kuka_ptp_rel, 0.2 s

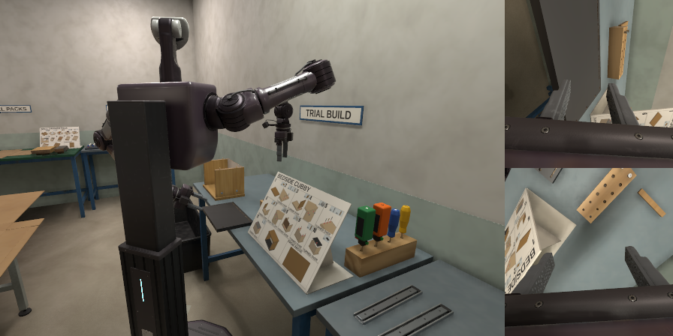R joints 132 56 -130 111 -79 19 50, 445 -291 316, 0 0 -100, 100 -1 0, 90. L joints 42 60 -125 119 40 -9 -59, 302 62 88, 56 -69 -46, 21 -42 88, 46. Torso joints 830. Base. Camera -698 -578 556, 91 35 -24, 36 -93 0

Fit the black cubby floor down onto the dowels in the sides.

L: PTP_REL {A1 -8.79, A2 -3.97, A3 2.12, A4 -8.52, A5 9.72, A6 9.25, A7 1.09}
